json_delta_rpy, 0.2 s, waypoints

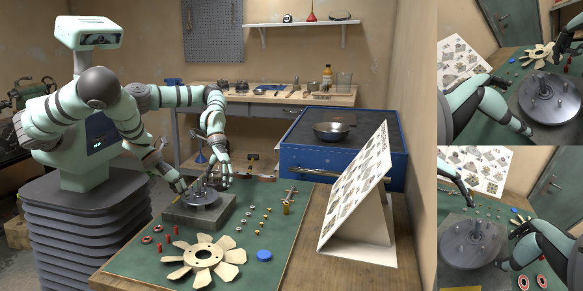R 400 -59 105, 17 30 -94, 88 -47 1, 31, tips 12 9 104, 13 69 105, 5 37 62. L 465 60 105, -16 -30 -94, -88 48 0, 81, tips 12 10 103, 20 -88 105, 5 -89 106. Base. Camera 885 -912 583, -37 87 -32, 93 37 -4

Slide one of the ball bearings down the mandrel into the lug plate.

{"right": {"position": {"x": -0.1, "y": -0.2, "z": 0.0}, "thumb": {"thumb_x": 0.1, "thumb_y": -0.3, "thumb_z": 0.0}, "index": {"index_x": 0.1, "index_y": -0.6, "index_z": 0.0}}, "left": {"position": {"x": -0.2, "y": 0.4, "z": -0.5}, "thumb": {"thumb_x": 0.0, "thumb_y": -1.9, "thumb_z": 1.0}, "index": {"index_x": 0.1, "index_y": 0.8, "index_z": -0.1}, "middle": {"middle_x": 0.0, "middle_y": 0.8, "middle_z": 0.0}}}
